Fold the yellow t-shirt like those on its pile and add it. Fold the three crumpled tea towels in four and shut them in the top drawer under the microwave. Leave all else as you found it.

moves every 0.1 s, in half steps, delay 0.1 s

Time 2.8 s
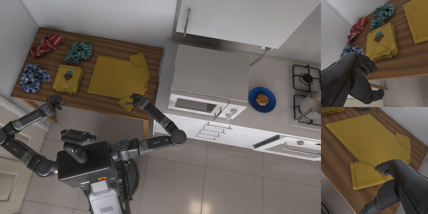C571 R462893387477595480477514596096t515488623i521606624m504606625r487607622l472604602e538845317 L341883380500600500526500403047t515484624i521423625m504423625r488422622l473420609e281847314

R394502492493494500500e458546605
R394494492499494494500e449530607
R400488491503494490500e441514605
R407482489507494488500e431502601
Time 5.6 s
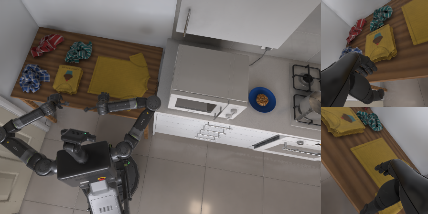C571 R415882383500600500478500597096t515488623i521606624m504606625r487607622l472604602e499842369 L343882383500600500523500403047t515484624i521423625m504423625r488422622l473420609e281847319

B529509434
B532510428
B532509428
B530509433
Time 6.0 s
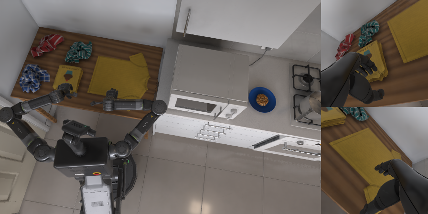C571 R429883391500600500496500600096t515488623i521606624m504606625r487607622l472604602e510842362 L358883404500600500505500400047t515484624i521423625m504423625r488422622l473420609e286847352

B526508441
B520507453
B513504468
B506502486
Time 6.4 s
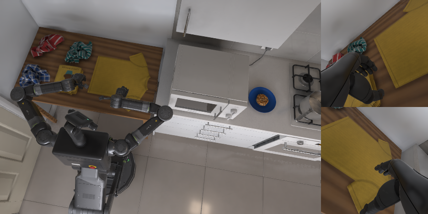C571 R444883396500600500513500599096t515488623i521606624m504606625r487607622l472604602e518842353 L376883421500600500488499401047t515484624i521423625m504423625r488422622l473420609e296847382

hold
hold
hold
hold
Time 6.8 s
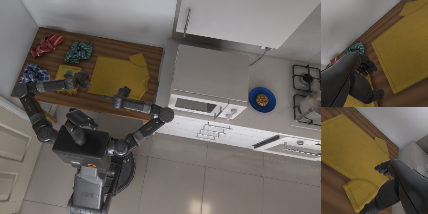C571 R446882396500600500515500599096t515488623i521606624m504606625r487607622l472604602e519841351 L379882422500600500485500401047t515484624i521423625m504423625r488422622l473420609e298847385

hold
hold
hold
R501508496t500502501i500498501m500498500r500498500l500499501 L500508497t500497500i500502500m500501500r500502500l500502500
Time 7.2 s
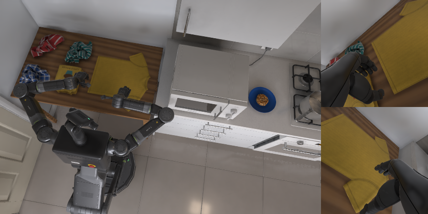C571 R446883396500600500515500599096t515488623i521606624m504606625r487607622l472604602e519842351 L379883422500600500485500401047t515484624i521423625m504423625r488422622l473420609e298847385

R502520494t500507501i500493501m500492500r500492500l500495503 L501520496t501495500l500503500
R503532492503500500500t500511501i500489501m500488500r500488500l500492504 L501532496503500500500t501485498i500507499m500503500r500502500
R504534491t500512500i500487500m500488500r500488500l501492504 L501534496t500497500i500501500m500500501
R504536488503500500500t500512500i500489500m500488500r500488500l501492504 L501536496503500500500t500503500m500501500
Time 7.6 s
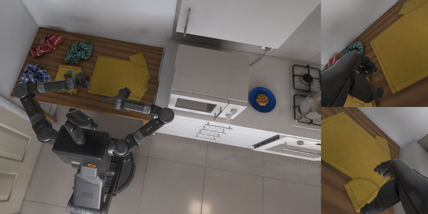C571 R446887395500600500515500599088t515495624i521598626m504599625r488599622l472600605e520844351 L379887422500600500485500401039t515478624i521426625m504424625r488424622l473422609e297849385

R503536490503500500500t500512500i500489500m500488500r500488500l500492503 L502538494503500500500
R503538490t500514500i500488500m500488500r500488500l500491502 L502538494503500500500
R504540491503498500500t500512500i500488500m500488500r500488500l500489501 L502538494503500500500
R504538491t500505500i500498500m500499500r500495500 L501538496503500500500
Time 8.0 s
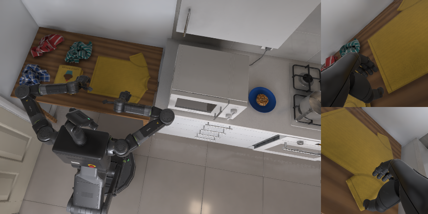C571 R447895394500600502515498599058t515510624i521583626m504583625r488583622l472589609e521849350 L379895421500600502485502401041t515481624i521425625m504425625r488424622l473422609e297854385

R504536491503500500500t501516498i500493499m500496499r500496500l500493500 L501538496503500500500
R503534492504500501500t500501500i500498500m500497500l500498500e504516495 L501534496503500500500e498514496
R503532492506500499500t500506499i500494499l500498500 L501532496504500498500e500512497
R502528494t499495501i500501501l500499500 L501530496506500499500
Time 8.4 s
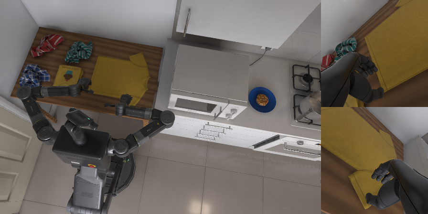C571 R448903392500600504515496599037t516524624i521575625m504577625r488576622l472579609e522853348 L380903421501600504485504401041t515481624i521425625m504425625r488424622l473422609e297858385

R499526494503500500500i500501500 L500526497
R500522497 L500522497
R500518497 L501518498
R501516498 L501516498
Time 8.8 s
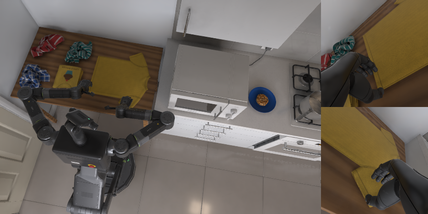C571 R448909392501600506514494599041t515519624i521575625m504575625r488576622l472578609e522857348 L380909421501600506485507401041t515481624i521425625m504425625r488424622l473422609e296861384

R500516497 L500514500
R501512498 L498512499
R498510499 L500510497
R500506500 L500506497
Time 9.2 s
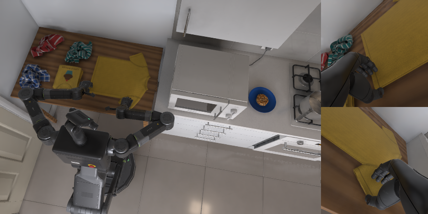C571 R448912391501600506515494599041t515519625i521575625m504575625r488576622l472578609e522859347 L380912421501600506485506401041t515481624i521425625m504425625r488424622l473422609e297863384

R500506497 L500506497
hold
R500502497 L498502499
hold
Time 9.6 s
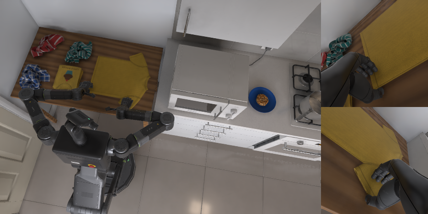C571 R449914391501600506515494599041t515519625i521575625m504575625r488576622l472578609e522860347 L380914421501600506485506401041t515481624i521425625m504425625r488424622l473422609e297863384

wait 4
Rt501499500 L500496497
hold
hold
L501496498
hold
hold
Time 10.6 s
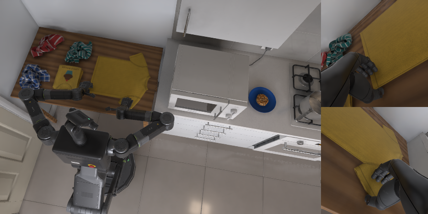C571 R449914391501600506515494599042t515518625i521575625m504575625r488576622l472578609e522860347 L380914421501600506485506401041t515481624i521425625m504425625r488424622l473422609e297864384

R498500499 L498500499
L498502499
R500502497t500501500
R501504498 L500502497
hold
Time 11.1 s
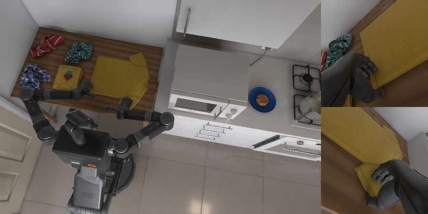C571 R448914392501600506515494599042t515518624i521575625m504575625r488576622l472578609e522860347 L380914421501600506485506401041t515481624i521425625m504425625r488424622l473422609e297864384

hold
hold
R500504503t500503500i500498500m500497500r500497500l500498500 L502500501t500498500i500502500m500502500r500503500l500503500
R500504503503500500500t500505500i500496500m500495500r500495500l500496500 L502500504t500496500i500504500m500504500r500505500l500505500
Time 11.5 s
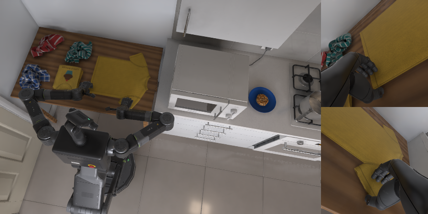C571 R448914391501600506514494599042t515518624i521575625m504575625r488576622l472578609e522860347 L380914420501600506485506401041t515481624i521425625m504425625r488424622l473422609e297864384

R501504506i500496500m500495500r500495500l500496500 L501500506i500504500r500505500l500505500
R501504506i500496500m500495500r500495500l500495500 L501500506i500504500m500504500r500505500l500505500
R502504507t500506500i500496500m500495500r500495500l500495500 L501500506t500496500i500504500m500504500r500505500l500505500
R502504507t500506500i500496500m500495500r500495500l500495500 L501500506i500504500m500504500r500505500l500505500
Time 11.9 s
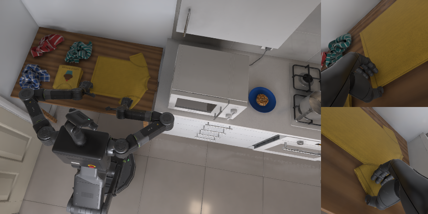C571 R448914392501600506514494599036t515519625i521570625m504569625r488569622l472572609e522860347 L380914421501600506485506401034t515478624i521430625m504430625r488431622l472429609e297864384

R502504507t500507500i500496500m500495500r500495500l500495500 L501498506t500496500i500504500m500504500r500505500l500505500
R502504507t500508499i500496500m500495500r500495500l500495500 L501498506t500496500i500504500m500504500r500505500l500505500
R502504507t500508499i500496500m500495500r500495500l500495500 L501498506t500496500i500504500m500504500r500505500l500505500
R502504507t500508499i500496500m500495500r500495500l500494500 L501498506t500496500i500505500m500504500r500505500l500505500
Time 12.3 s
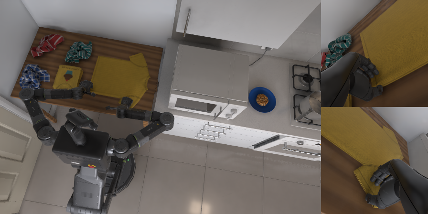C571 R449914394501600506514494599026t515522625i521565625m504563625r488563622l472566609e522860347 L380914423501600506485506401025t515474624i521435625m504435625r488437622l472435609e297864384

R501502506i500496500m500495500r500495500l500494500 L501498506t500496500i500505500m500504500r500505500l500505500
R502502504t500506500i500496500m500495500r500494500l500494500 Lt500495500i500505500m500504500r500505500l500505500
R502502504t501505500i500496500m500494500r500494500l501494500 L500498503t500495500i500505500m500504500r500505500l500505500
R502502504t501506500i500496500m500494500r500494500l501494500 L500498503t500495500i500505500m500504500r500505500l500505500
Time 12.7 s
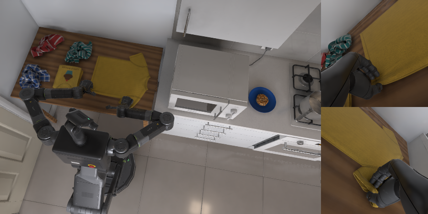C571 R449914395501600507514493599016t515527625i521560625m504557626r488556622l472559609e522860347 L380914424501600506485506401014t515469624i521441625m504440625r488443622l472442609e298864384

R501502506t500507500i500495500m500494500r500494500l500494500 L501498506t500495500i500505500m500504500r500505500l500505500
R501502506t500507500i500495500m500494499r500494500l500494500 Lt500495500i500506500m500504500r500506500l500506500
Rt500507500i500495500m500494499r500495500l500495500 L500498503t499495500i500506500m500504500r500506500l501506500
Rt500507500i500495500 L500498500t499495500i500506499m500504500l501504500
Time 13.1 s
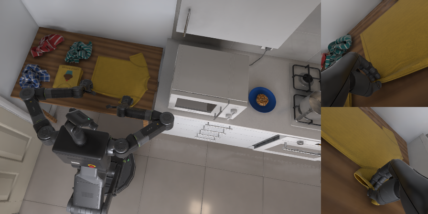C571 R449914396501600507514493599004t515533625i521554625m504550626r487549622l472551610e522860348 L381914425501600506485506401004t516464625i521447626m504445625r488450622l472448609e298864384

Rt500508500i500495500 Lt500494500i500506498m500505500
Rt500509499i500494499 Lt500493499m500505500
Rt500511499 Lt500497499m500505500
Rt500510498 Lt500492498i499503499m500501499
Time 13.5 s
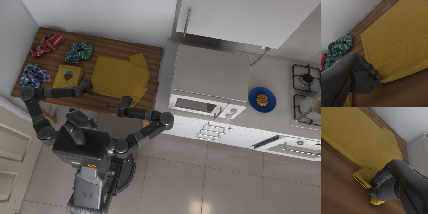C571 R449914396501600507514493599000t515536626i521551626m504548626r488547622l472549610e522860348 L381914425501600506485506401000t515463626i522449626m504449626r488453622l473451609e298864384

R500500500t502523491i499489496m501494497 Lt502477492i498510496m500504497
R502492501498500499500t504538483i497480491m501490494 L498494499t504464484i498517492m501508495
R500480503t505545477i496476488m501487493e500482503 L498488499t506459478i498522489m501510494
R500470503497500500500e500476503 L499482502497500500500
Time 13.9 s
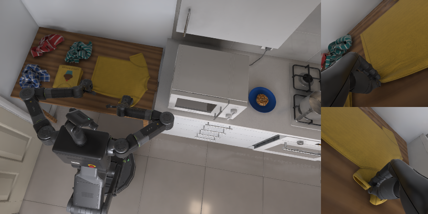C571 R449913396501600506514494599000t515539626i522549625m503549626r488547622l472549610e522860348 L381914425501600506485506401000t514461625i520448626m505449625r488453622l473451609e298864384

R501466506e500476503 L499478502m500511494
R503464510497500500500 L499478502497500500500e502482504
R502462514494500501500 L500480503497500500500t506460478
R501464516494500501500 L501482506494500501500
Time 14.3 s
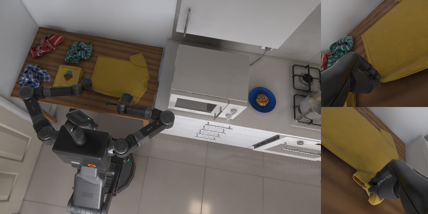C571 R450906398501600504514496599000t515540626i522550625m505549627r488547622l472549610e522855348 L380910426501600504485504401000t514461625i521449626m505449625r488453622l473451609e298861385

R501466518493500500500 L501484506492500501500
R502466524492500501500 L501482508492500501500
R504468528492500501500 L501484508493500500500
R505470531493500502500 L503486510493500500500
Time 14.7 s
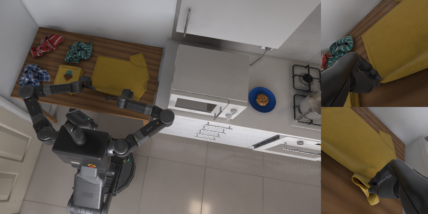C571 R450900403500600498514502599000t515540626i522550626m505549627r488547622l472549610e521851349 L381907427500600499485499401000t514459624i521451625m505448626r488453622l473451609e299859386

R505474534494500501500 L502488511494500501500
R505476534494500501500 L502490511493500502500
R505480531494500501500 L502492511494500501500
R504484528 L502492511494500501500
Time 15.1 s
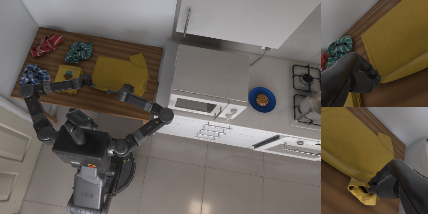C571 R451895409499600494514506599000t515540626i522550626m505549627r488547622l472549610e519848351 L381905430499600494486494401000t514458624i521451625m505448626r488453622l473451609e301857387

R503488522497500500500 L500494507
R501492513 L500496503
hold
L500498497500500500500
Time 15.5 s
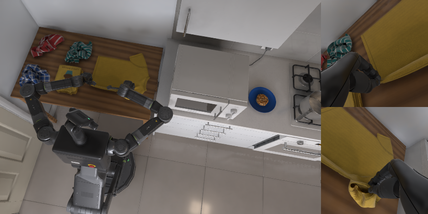C571 R451893414499600492514509599000t515540626i522550626m505549627r488547622l472549610e518847353 L381904431499600492485492401000t514458624i521451625m505448626r488453622l473451609e302857388

hold
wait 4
R502492511497500500500 L499494504497500500500
R504486525493500500500 L500492510494500501500
R506482536492500501500 L504490515492500501500
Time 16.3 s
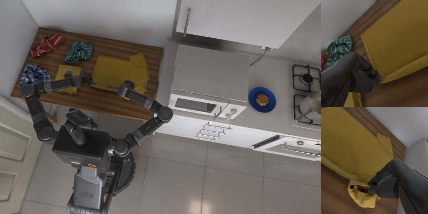C571 R452893414498600491514509599000t515540626i522550626m505549627r488547622l472549610e518847354 L381904431499600491486491401000t514458624i521451625m505448626r488453622l473451609e302856388

R507482542492500501500 L503490517492500501500
R507484548492500501500e478486523 L503488520492500501500
R506488549490500500500 L503490520490500500500
R507492552490500500500 L501494518489500502500
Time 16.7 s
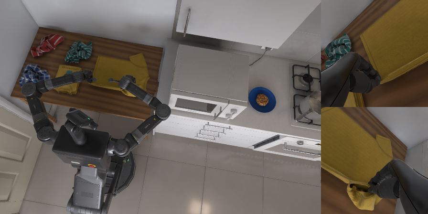C571 R453890423498599484514516598000t515541626i522550626m505549627r488547622l472549610e514845358 L382902435498599485486485402000t514458624i521451625m505448626r488453622l473451609e305855390

R507496552492500501500 L501496518492500501500
R508504553492500501500 L503500520492500501500
R508512550492500501500 L503502520492500501500e520494510
R506520549493500502500 L504504518492500501500
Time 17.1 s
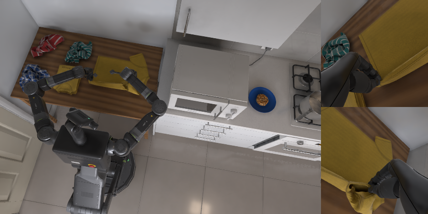C571 R455889434497597477514523596000t515541626i522550626m505550627r488547622l472549610e508845364 L382902439497597478486477404000t514458624i521451625m505448626r488453622l473451609e308855392

R507524548494500501500 L503506517494500501500
R507528542494500501500 L502508514494500501500
R504528538496500499500 L502506514494500501500
R504528532496500499500 L501506513
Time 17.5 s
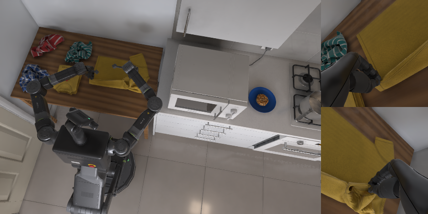C571 R456894444496596472514528595000t515541626i522550626m505550627r488547622l472549610e501847369 L383904443496596472486472405000t514458624i521451625m505448626r488453622l473451609e312855393

R506522526497500500500 L501508508497500500500
R503514512
R502504504 L500500500
hold
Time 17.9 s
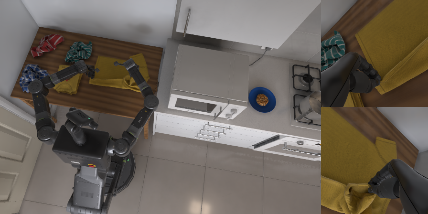C571 R457900449495595469513531594000t515541626i522550626m505550627r488547622l472549610e496850372 L383905445495595470486469406000t514458624i521451625m505448626r488453622l473451609e314855394

L498498499500500500500
hold
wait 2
L501496498
R500498500
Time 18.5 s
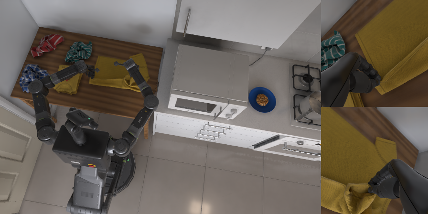C571 R457900450495595470513531594000t515541626i522550626m505550627r488547622l472549610e496850372 L383905445495595470486469406000t514458624i521451625m505448626r488453622l473451609e314855394

R502500507 L502498501
R504504515 L501500506
R503508522 L500504510
R504510525 L502504511
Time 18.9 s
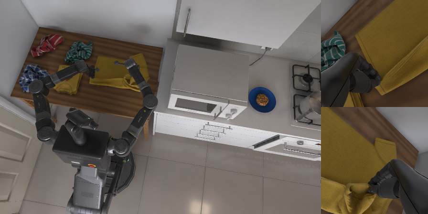C571 R457901452495595470513531594000t515541626i522550626m505550627r488547622l472549610e495850373 L383906446495595470486469406000t514458624i521451625m505448626r488453622l473451609e315855395

R506514526 L502506511
R507516525 L502506511
R505520524 L502510511
R505520521503500500500e475504511 L502510511
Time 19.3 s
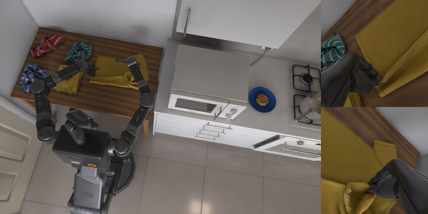C571 R459904458495595469513531594000t515541626i522550626m505550627r488547622l472549610e489852376 L384907449495595469486469406000t514458624i521451625m505448626r488453622l473451609e317856395

R503522517504500498500 L501512508
R503520512506500499500 L502512507
R503522510 L501512506
R505518506503502500500 L502510504
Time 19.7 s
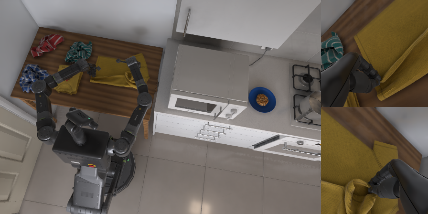C571 R459909462496596472513529595000t515541626i522550626m505550627r488547622l472549610e485853377 L384910451495595469486469406000t514458624i521451625m505448626r488453622l473451609e318858396

R502510501
R500502497503500500500
L498496499
hold
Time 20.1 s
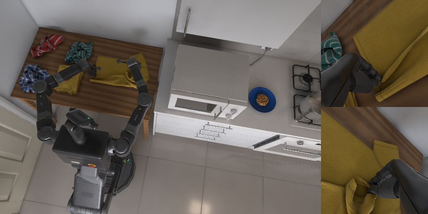C571 R459911463496596473514527595000t515541626i522550626m505550627r488547622l472549610e485855378 L384912452495595469486469406000t514458624i521451625m505448626r488453622l473451609e319858396

hold
R501496498
R501488496498500499500 L499492494
R499478492 L500486493
R497472490 L499482492
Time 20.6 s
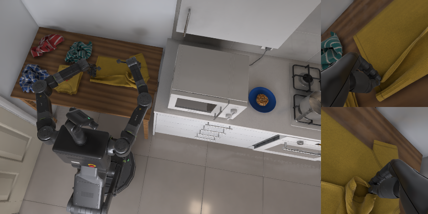C571 R460910462496596473514528595000t515541626i522550626m505550627r488547622l472549610e485855377 L384911451495595470486469406000t514458624i521451625m505448626r488453622l473451609e319858396

R499470487497500500500 L497482490
R498470486 L498484489
R496470482497500500500 L499484487
R495474479497500500500 L499484484
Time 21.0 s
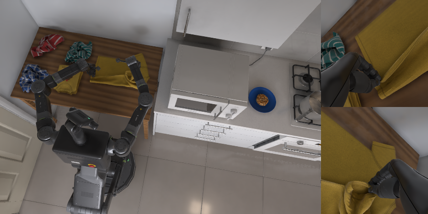C571 R459904460496596471514529595000t515541626i522550626m505550627r488547622l472549610e487852377 L384908450495595470486469406000t514458624i521451625m505448626r488453622l473451609e317857395

R497478478 L497486483
R496484475497500500500 L497490483
R497488470496500502500 L497494480497500500500
R497492463496500502500 L497498478e494494498
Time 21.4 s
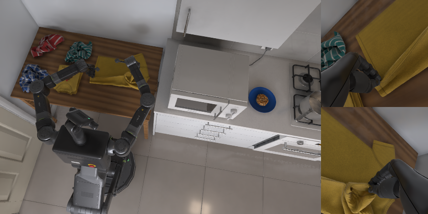C571 R458901456496595469514531594000t515541626i522550626m505550627r488547622l472549610e490850375 L383906447495595470486469406000t514458624i521451625m505448626r488453622l473451609e316856395

R495494459497500500500 L498500476497500500500
R496496462496500499500 L498500479496500502500
R496498472494500501500 L497502483494500501500
R496502485494500501500 L499504492
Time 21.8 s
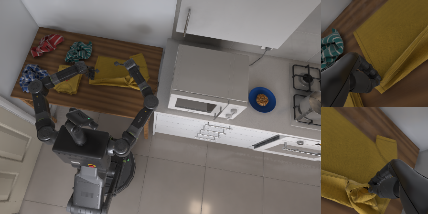C571 R457900448495594467514533593000t515541626i522550626m505550627r488547622l472549610e496850372 L383906442495594467487467407000t514458624i521451625m505448626r488453622l473451609e314855394

R498508496494500501500 L500504497497500500500
R500516503494500501500 L500506500497500500500
R501522508494500501500 L500510500497500500500
R502526511494500501500 L500510500497500500500
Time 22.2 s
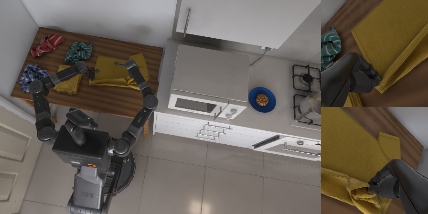C571 R457903448495593463514537592000t515541626i522550626m505550627r488547622l472549610e495851373 L383908442495593465486464408000t514458624i521451625m505448626r488453622l473451609e314856394

R502526514494500501500 L500510503
R502524514 L501510506
R504522515497500500500 L502510504498500499500
R503514510 L502504501
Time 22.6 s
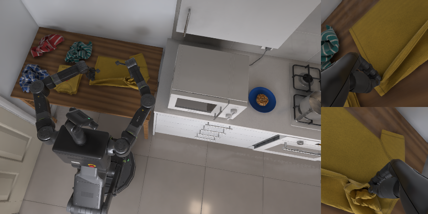C571 R458908451494592460513540591000t515541626i522550626m505550627r488547622l472549610e490854375 L383910443494593464487463408000t514458624i521451625m505448626r488453622l473451609e315857394

R500504503 L500500500500500500500
hold
hold
hold
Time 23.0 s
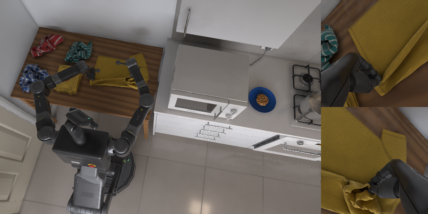C571 R458910452494591460513541590000t515541626i522550626m505550627r488547622l472549610e488855376 L383911443495593463487463408000t514458624i521451625m505448626r488453622l473451609e316858395

hold
R499484494504500498500e507486498 L500492497503500500500
R499468492508500499500 L501486496
R498456486510500500500 L499482494506500499500
R499456482510500500500 L500482493508500499500
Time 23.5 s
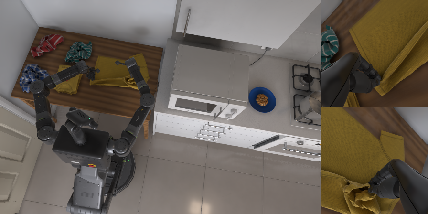C571 R457907452495592462514538591000t515541626i522550626m505550627r488547622l472549610e491852375 L383910443495593464487464408000t514458624i521451625m505448626r488453622l473451609e315857394

R498456476511500498500 L499482492508500499500
R497456470512500497500 L499482492508500499500
R494456464511500498500 L497482490508500499500
R493456455511500498500 L498484489511500498500
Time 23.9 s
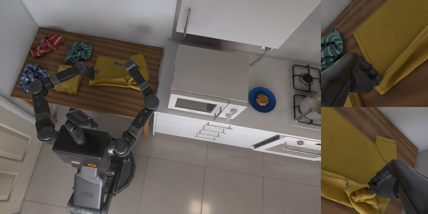C571 R457898448496595470514530594000t515541626i522550626m505550627r488547622l472549610e498849371 L383907442496595469486469406000t514458624i521451625m505448626r488453622l473451609e313856394

R493458448513500499500 L498486486510500500500
R494464441513500499500e542482466 L499488484508500499500
R493476438511500498500 L498490486508500499500
R492484440510500497500 L498492486508500499500
